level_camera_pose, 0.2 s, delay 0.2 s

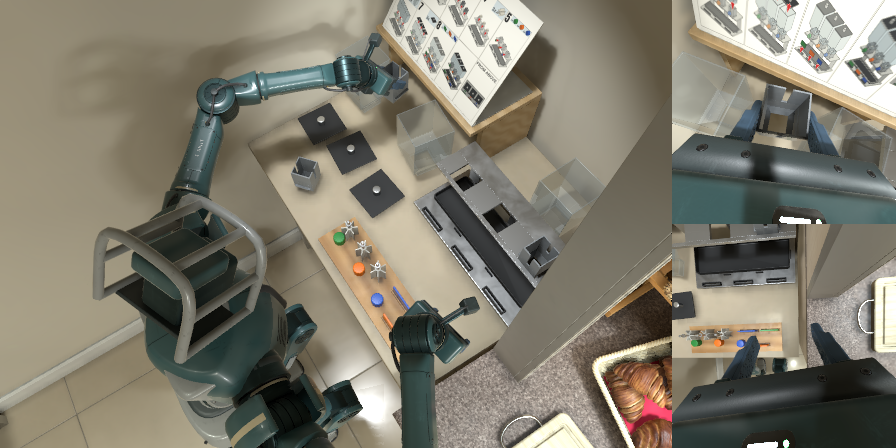R 104 1059 266, 33 90 27, 65 -1 -76, 72. L 24 1148 954, 51 71 48, 68 1 -73, 57. Base. Camera 1392, -10 90 42, 99 11 0
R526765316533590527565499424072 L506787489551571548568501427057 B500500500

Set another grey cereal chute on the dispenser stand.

L511765482554572545564501423052
